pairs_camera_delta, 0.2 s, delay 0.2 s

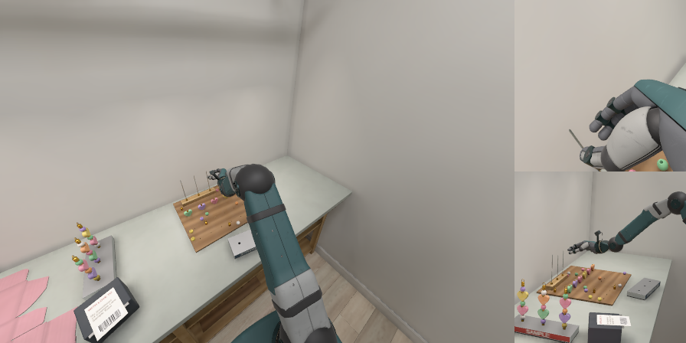R -254 21 947, -84 8 54, 43 -51 74, 20, tips 15 29 125, 21 64 125, 4 64 125. Base. Camera 717, 0 -82 -57

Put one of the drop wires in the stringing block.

position x=-35 y=-24 z=+56 rotation rx=+8.2 ry=-8.3 rz=+14.5 thumb thumb_x=+0 thumb_y=+0 thumb_z=+0 index index_x=+0 index_y=-1 index_z=+0 middle middle_x=+0 middle_y=+0 middle_z=+0
